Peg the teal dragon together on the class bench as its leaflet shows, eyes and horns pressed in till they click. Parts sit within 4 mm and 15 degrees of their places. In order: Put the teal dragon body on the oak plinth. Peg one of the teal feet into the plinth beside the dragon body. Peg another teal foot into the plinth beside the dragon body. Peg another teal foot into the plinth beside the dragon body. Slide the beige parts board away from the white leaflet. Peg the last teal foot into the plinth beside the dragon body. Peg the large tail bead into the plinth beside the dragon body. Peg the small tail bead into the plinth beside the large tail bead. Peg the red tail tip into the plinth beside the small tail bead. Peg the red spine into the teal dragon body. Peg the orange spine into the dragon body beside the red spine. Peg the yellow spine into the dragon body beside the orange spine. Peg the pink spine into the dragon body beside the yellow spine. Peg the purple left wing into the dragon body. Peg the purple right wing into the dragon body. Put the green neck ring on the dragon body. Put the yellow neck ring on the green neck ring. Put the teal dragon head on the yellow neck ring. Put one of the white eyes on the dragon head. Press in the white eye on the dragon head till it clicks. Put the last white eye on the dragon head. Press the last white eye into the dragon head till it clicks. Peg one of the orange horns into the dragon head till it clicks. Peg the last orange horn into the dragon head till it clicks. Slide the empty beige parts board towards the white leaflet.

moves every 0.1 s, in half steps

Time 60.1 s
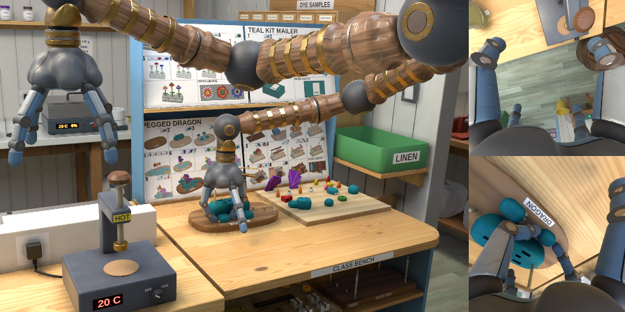C515 R494642621499600500411499454040t500470678i636500665m500530678r363500665e596547634 L423554480500600500553500585195t500610679i610500679m500390679r390500679e508518530

hold
hold
Rm500499500
R503500499t500500499m500499500
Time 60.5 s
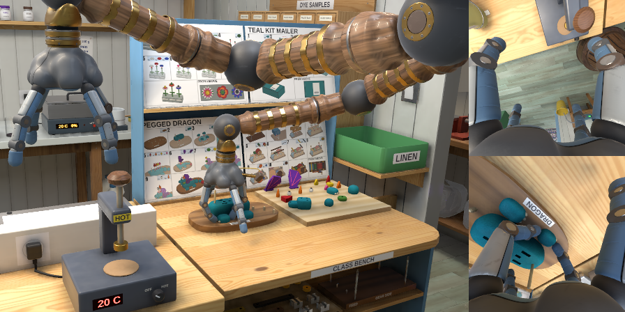C515 R494642621499600500411499454041t500470678i636500665m500530679r363500665e596547634 L423554480500600500553500585195t500610679i610500679m500390679r390500679e508518530

Rt500499500m500501500
Rt500498500m500502499
Rt500497501m500503500
R501496498t500496501m500503500
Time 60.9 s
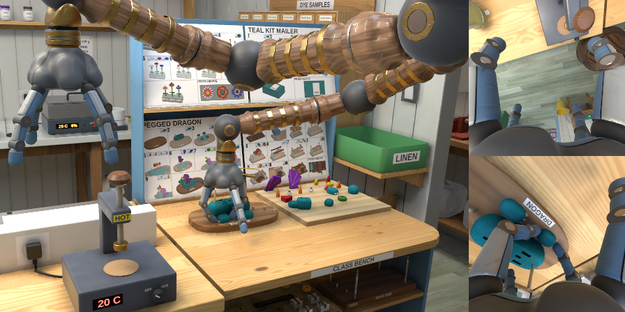C515 R494643621499600500411499454044t500469678i636500665m500532678r363500665e596547634 L423554480500600500553500585195t500610679i610500679m500390679r390500679e508518530

R503476497t500494500m500503500
R504454499t500496500i501500499m500503500r499500499e498480512
R510434507i505500496r495500496e502468521
R520424517498500499500i507500495r493500495e513466525
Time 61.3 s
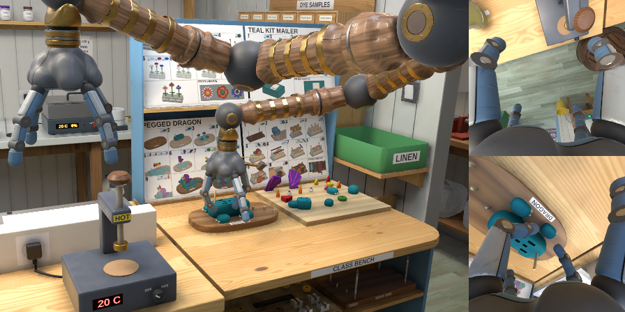C515 R496632622499600500411499454052t500464678i638500663m500535678r361500663e598543637 L423554480500600500553500585195t500610679i610500679m500390679r390500679e508518530

R537424530495502496500m500501500r493500495e527470527
R551432545493504496500t500502500i506500495m500498500r495500496e541474529
R564452557491504495500t500508500m500492500e552482529
R572472566491506495500t500511500m500489500e559490525
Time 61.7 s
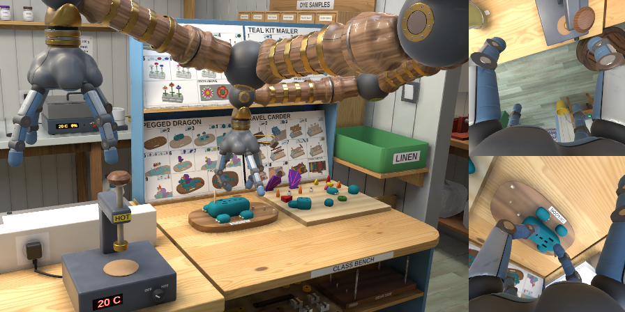C515 R508619633501600495410499456044t500468679i645500658m500532679r355500658e609538644 L423554480500600500553500585195t500610679i610500679m500390679r390500679e508518530

R575488569491506495500t500511500m500489500r499500499e561496519
R575496567491504495500t500511500m500488500e559498514
R577498568491504495500t500501500i500500501m500498499e555498511
R577498568491506495500t500502499i497500503m500497498r501500501e551498510
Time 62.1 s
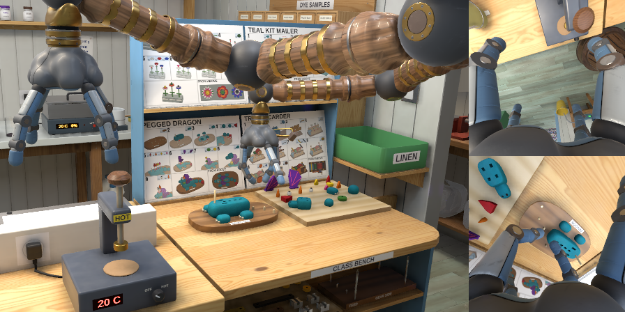C515 R524618648503599488409498460024t500478679i646500657m500522678r356500659e625537648 L423554480500600500553500585195t500610679i610500679m500390679r390500679e508518530

R575498567493506496500t500503500i500500501m500496500r499500499e548496508
R575498567493506496500m500497501e544494507
R575498567493504496500m500497501r498500498e538494506
R575498567493504496500m500498499e534494504
